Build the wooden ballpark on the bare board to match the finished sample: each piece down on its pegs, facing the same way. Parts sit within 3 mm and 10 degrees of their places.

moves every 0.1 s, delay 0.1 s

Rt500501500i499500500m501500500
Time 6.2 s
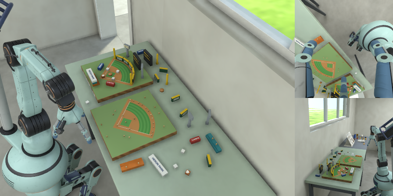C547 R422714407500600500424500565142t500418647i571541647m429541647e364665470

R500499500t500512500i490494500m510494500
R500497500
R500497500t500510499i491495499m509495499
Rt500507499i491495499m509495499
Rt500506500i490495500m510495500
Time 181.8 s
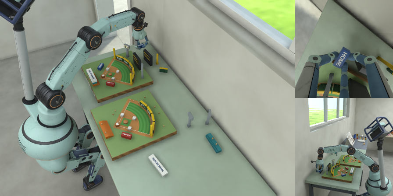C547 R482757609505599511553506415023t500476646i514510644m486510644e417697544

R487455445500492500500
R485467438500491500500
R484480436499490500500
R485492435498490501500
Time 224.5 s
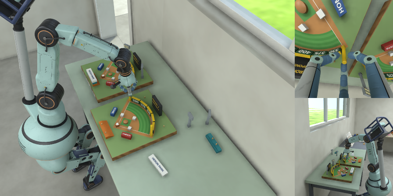C547 R470754503506599509479492598026t500479647i518510646m482511646e384665506

R500478500
R500488500
R501495500
hold
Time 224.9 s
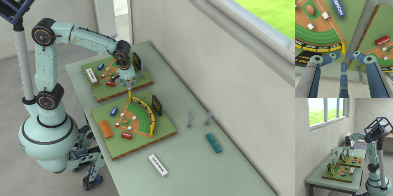C547 R470746503506599509479492598026t500479647i518510646m482511646e382664506

R500500500
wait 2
B500499500
B499496500
B498493500
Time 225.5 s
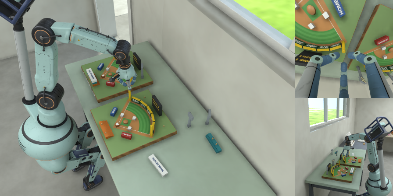C547 R470746502506599509479492598026t500479647i518510646m482511646e382664505

B498490500
B497488500
B497486500
B496484500
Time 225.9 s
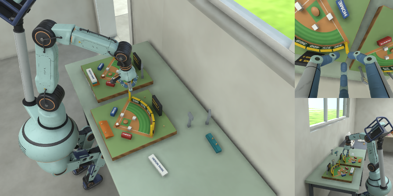C547 R472746498506599509479492598026t500479647i518510646m482511646e384664501

B496481500
B495478499
B494476499
B494474500
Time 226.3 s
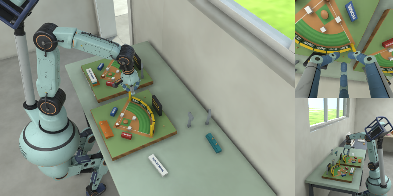C547 R476746489506599509479492598026t500479647i518510646m482511646e388664492

B494471500
B493470500
B492468500
B492467499
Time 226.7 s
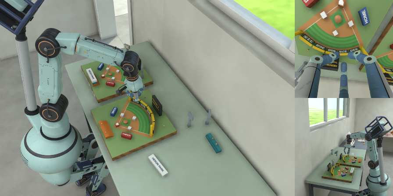C547 R482746477506599509479492598026t500479647i518510646m482511646e394664480

B492465499
B492464500
B492463500
B491462499
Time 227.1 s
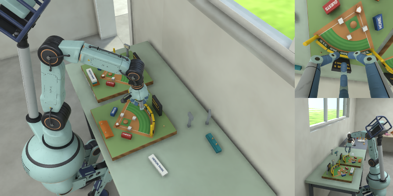C547 R488746464506599509480492598026t500479647i518510646m482511646e401664466

B491461499
B491460500
B491460500
B491461500
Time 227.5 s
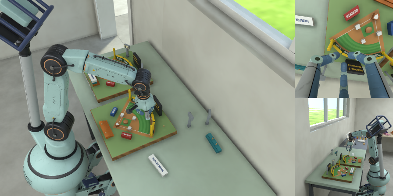C547 R496746446506599509480492598026t500479647i518510646m482511646e409664450

B491460499
B491460499
B491461500
B491460500
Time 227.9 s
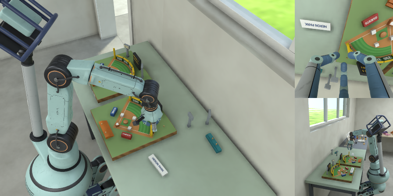C547 R503746432506599509480492598026t500479647i518510646m482511646e416664434

B491461499
B491462499
B492464500
B492465500
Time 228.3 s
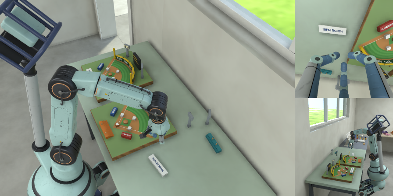C547 R510746417506599509480492598026t500479647i518510646m482511646e424664418

B492467500
B492467500
B493469499
B493470499
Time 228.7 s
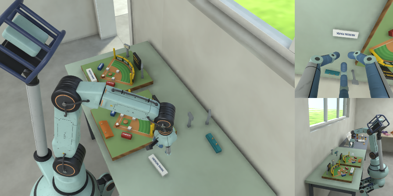C547 R517746403506599509480492598026t500479647i518510646m482511646e430664405

B494473500
B494475500
B495477500
B495479500
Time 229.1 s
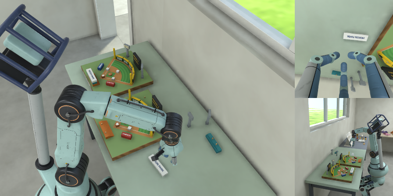C547 R522746392506599509480492598026t500479647i518510646m482511646e434664395

B496482500
B497484499
B497487499
B497489500
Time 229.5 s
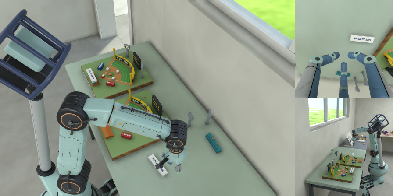C547 R526746384506599509480492598026t500479647i518510646m482511646e438664388

B498492500
B499495500
B500497500
hold
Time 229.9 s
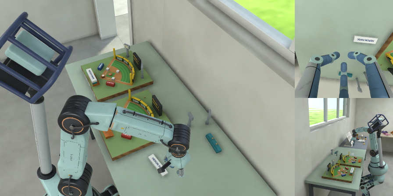C547 R527746382506599509480492598026t500479647i518510646m482511646e439664386

hold
hold
R500495500t500493500i506504500m494503500
R501490501t500483500i515509500m485509500
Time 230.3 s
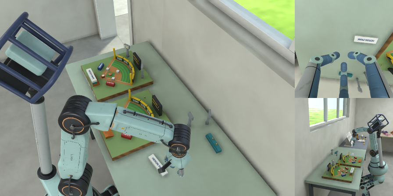C547 R527745382506599509480492598029t500477647i519511646m481511646e439664386

R504491504500503500500t500484500m486508500
R510494510500508501500i510506500
R521497520500515503500
R532499530500522503500
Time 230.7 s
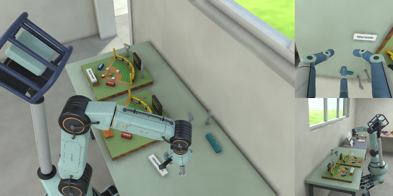C547 R530742385506599509489492599059t500462647i532519646m468519647e443665386

R539501538499528503500
R544501543499533503500
R544501543500534503500
R545501544500534501500
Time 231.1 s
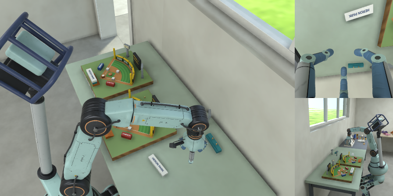C547 R549742404503600505538495592061t500462647i533519646m467519647e462673389

R545501544500534500500
R545503544500534500500
R545511543501533500500
R544519541501532500500
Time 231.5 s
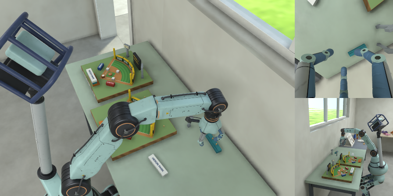C547 R568744423504600502578496563061t500462647i533519646m467519647e483690397

R535529533501526500500
R525537524500519500500
R514539513500511500500
R507539506500505501500
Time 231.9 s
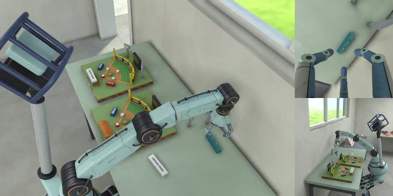C547 R579756433503600501592497538061t500462647i533519646m467519647e497710404

R502533502500501502500
R501527500499500503500
R501516500499500503500
R500508500499500503500
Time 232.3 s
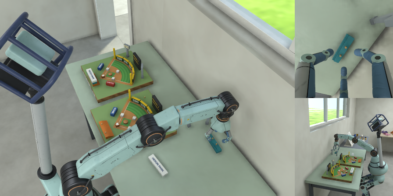C547 R580770434499600499593501536061t500462647i533519646m467519647e499715405

hold
R500501500
hold
hold
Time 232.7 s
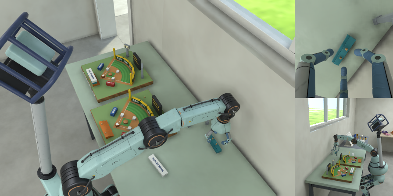C547 R580771434498600499593503536061t500462647i533519646m467519647e500717406

R500502500
R500504500
R500509500500499501500
R500514501
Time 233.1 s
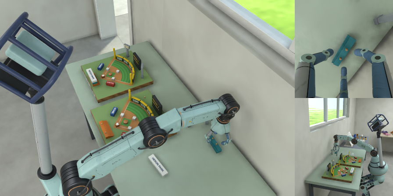C547 R580774434497600499593503537061t500462647i533519646m467519647e501718406

R500518501
R500517500t500504500i496498500m503498500
R500511500t500504499i496497499m504497499
R500506500t500503500i497498500m503498500
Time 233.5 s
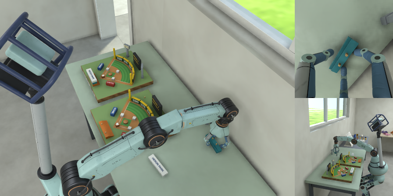C547 R580780434497600499593503537054t500465646i530517646m470517646e501718406

Rt500504499i497498499m504498499
Rt500500501i501500500m500501500
Rt500499500i500500501m500500501
Rt500505500i497499501m503498501
hold
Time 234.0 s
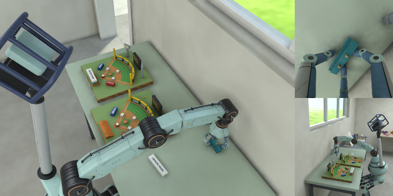C547 R580780434497600499593503537049t500469647i528516647m472516647e500717406

Ri496498500m504498500
Rt500505500i495497500m505497500
Rt500505500
Rt500499500i496497500m504497500
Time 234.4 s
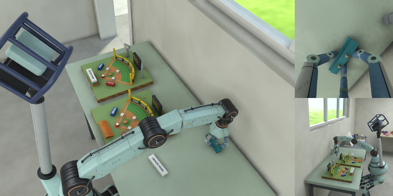C547 R580780434497600499593503537040t500473647i524515647m476514647e500717406

Rt500499500i495497500m499500500
Ri495497500m499500500
Ri495497500
Rt500503499i498498499m504498499
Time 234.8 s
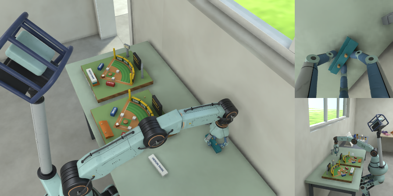C547 R580780434497600499593503537038t500471647i520513647m476514647e500717406

Rt500507498i495496497m508495497
Rt500510497i492494496m511494496
Rm507495497
Rt500510496i494493497m503495498
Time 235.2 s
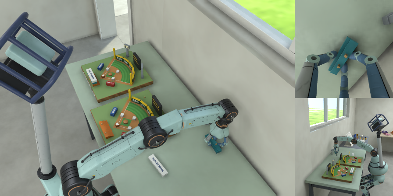C547 R580780434497600499593503537030t500473647i516512645m483512645e500717406

Rt500509497i497493498m501494499
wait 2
R500496500i498492498m501493499
R500490500500500499500
R499477500501499499500
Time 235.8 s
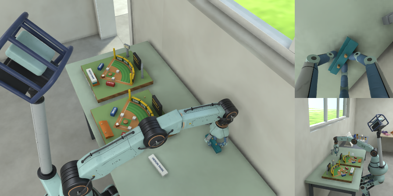C547 R580779434497600499593503537030t500472647i515511645m483512645e500717406

R495464501501497499500i499492498m500494499
R484454502500490499500
R471451503500481500500
R455452505501471500500i500492498m499494499
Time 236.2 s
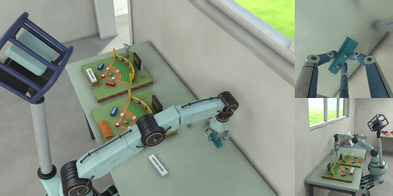C547 R576763435499600499588501547030t500472647i516511645m482511645e493705405

R443457506501463500500
R437470507501460500500
R436483507500459500500
R435493507500458500500
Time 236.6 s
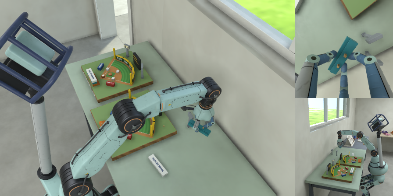C547 R551747438500600500551500586030t500471647i516510645m482511645e469680401

R434498508500457500500
R435500508500457500500
R436500509500457500500
R440499509500458500500
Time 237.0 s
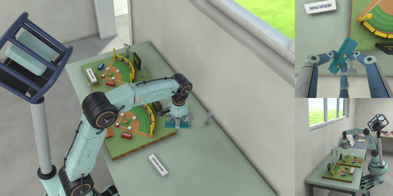C547 R523746441501600501489500599030t500471647i516510645m482511645e448668394

R442499510500458500500
R444500512500458500500
R444500513500457500500
R446500513499458499500t500511496i500493499
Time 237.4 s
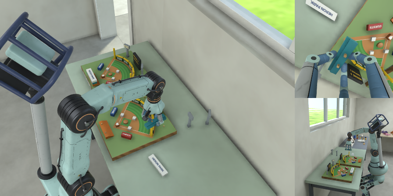C547 R495746446502600501427501568030t500471647i516510645m482511645e435664384

R447500514499457499500
R447499514499457499500
R448499514499458500500
R446501512499459500500
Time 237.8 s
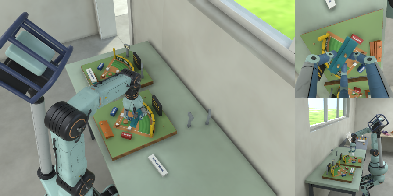C547 R475746451504600501402504518030t500472647i516511645m482511645e431663376

R444503510499460499500
R450508506500468499500
R458516502500477500500
R467526497499487501500
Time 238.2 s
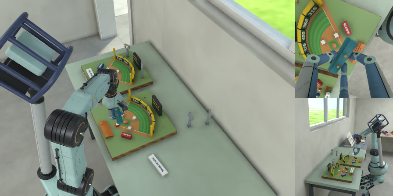C547 R452749454506600503406506466030t500472647i516511645m482511645e434663370

R475531494500495501500
R480530492
R483525492500500501500
R487517493
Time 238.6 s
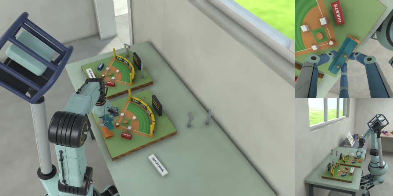C547 R441763451505600503410506458030t500472647i516511645m482511645e435663371

R491508496
R495502498
R498501499
hold
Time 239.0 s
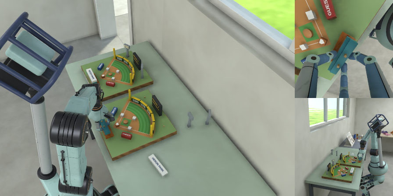C547 R438765450505600503409505458030t500472647i516511645m482511645e436663371

hold
hold
R500501500
R501502500499499500500
hold
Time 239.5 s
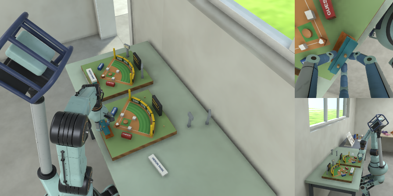C547 R438765450505600502410505457030t500472647i516511645m482511645e436663372

R501501500499499500500
R500502499
R500503500
R500503500
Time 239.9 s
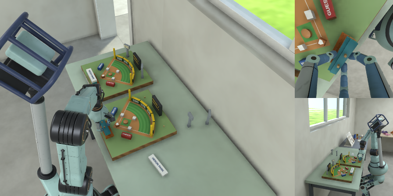C547 R438766450504600501410505457030t500472647i516511645m482511645e436663372

R500503500
R500503500
R500503500
R500504500
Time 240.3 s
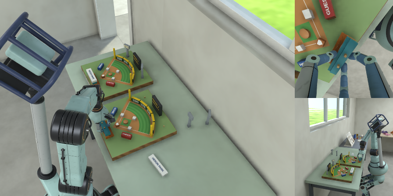C547 R438767450504600501410505457030t500472647i516511645m482511645e436663373

R500504500
hold
hold
hold
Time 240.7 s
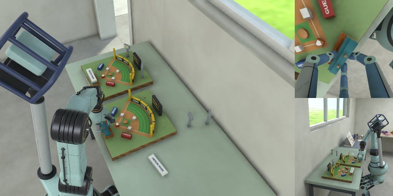C547 R438769450504600501410505457030t500471647i516511645m482511645e436663374

Rt500506498i500496499m499497500
Rt500501500i499500500m501500500
R500499500t500498500i502501500m498501500
Rt500496500i504502500m496502500
Rt500490499i514506500m488506500
Rt500490500i516507501m487506501
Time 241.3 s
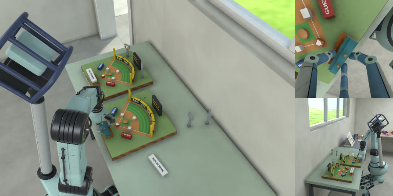C547 R438768450505600501410505457041t500466647i521514646m478514645e436663373

Rt500496500i512505501
Rt500501500
hold
hold
R500496500
